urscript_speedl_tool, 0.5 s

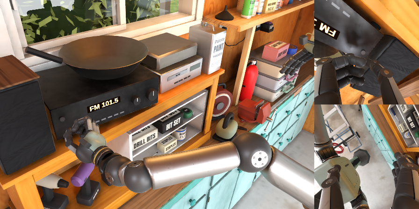R 497 391 764, -25 96 -12, -29 4 96, 126, tips 0 -75 145, 23 74 147, 0 74 147, -23 74 147. L -253 521 626, -73 0 68, -58 51 -63, 0, tips 0 1 145, 23 -11 109, 0 -13 109, -23 -11 109. Camera 614, 2 55 83, 100 -3 0

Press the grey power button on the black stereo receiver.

speedl(in_tool([0.001, 0.000, 0.000, 0.00, 0.00, 0.00]), a=5) # right
rq_move(0) # right
set_thumb([0.000, 0.000, 0.000]) # right
set_index([0.000, 0.000, 0.000]) # right
set_middle([0.000, 0.000, 0.000]) # right
set_ring([0.000, 0.000, 0.000]) # right
speedl(in_tool([-0.006, -0.015, 0.077, 0.00, 0.00, 0.00]), a=5) # left
rq_move(255) # left
set_thumb([0.000, -0.002, 0.000]) # left
set_index([0.000, 0.000, 0.000]) # left
set_middle([0.000, 0.002, -0.003]) # left
set_ring([0.000, 0.000, 0.000]) # left
